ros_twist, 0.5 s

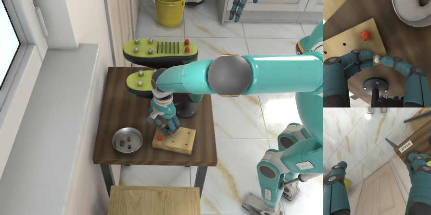R 420 -17 260, 0 0 -100, 0 100 0, 126, tips 0 -75 146, 12 74 147, -12 74 147. L 402 469 32, 0 0 -100, 100 4 0, 14, tips 0 16 130, 12 -15 131, -12 -15 131. Base. Camera -38 994 971, 41 -48 -77, -76 -65 1

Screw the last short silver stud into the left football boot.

right_twist: {linear: {x: 0.000, y: 0.000, z: 0.000}, angular: {x: 0.00, y: 0.00, z: 0.00}}
right_gripper: {position: 0.126}
right_thumb: {thumb_x: 0.000, thumb_y: 0.000, thumb_z: 0.000}
right_index: {index_x: 0.000, index_y: 0.000, index_z: 0.000}
right_middle: {middle_x: 0.000, middle_y: 0.000, middle_z: 0.000}
left_twist: {linear: {x: 0.001, y: 0.000, z: -0.002}, angular: {x: 0.00, y: 0.00, z: 0.00}}
left_gripper: {position: 0.004}
left_thumb: {thumb_x: 0.000, thumb_y: -0.011, thumb_z: 0.000}
left_index: {index_x: 0.000, index_y: 0.010, index_z: 0.000}
left_middle: {middle_x: 0.000, middle_y: 0.010, middle_z: 0.000}
cmd_vel: {linear: {x: 0.000, y: 0.000}, angular: {z: 0.000}}
